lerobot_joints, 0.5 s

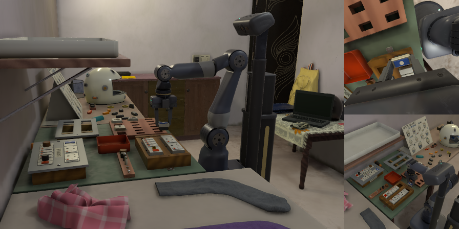R joints -1 -8 102 0 87 -91, 309 3 79, -1 -1 -100, -100 -3 1, 47. Torso joints 309. Base. Camera 614 1330 462, -24 -94 -25, -97 25 1
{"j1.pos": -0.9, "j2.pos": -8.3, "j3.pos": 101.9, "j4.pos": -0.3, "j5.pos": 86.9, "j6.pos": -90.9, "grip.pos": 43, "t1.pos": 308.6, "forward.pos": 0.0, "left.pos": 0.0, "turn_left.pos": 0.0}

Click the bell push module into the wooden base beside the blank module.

{"j1.pos": -8.8, "j2.pos": -7.6, "j3.pos": 102.2, "j4.pos": 0.2, "j5.pos": 85.8, "j6.pos": -83.0, "grip.pos": 35, "t1.pos": 308.6, "forward.pos": -0.1, "left.pos": 0.0, "turn_left.pos": 0.0}
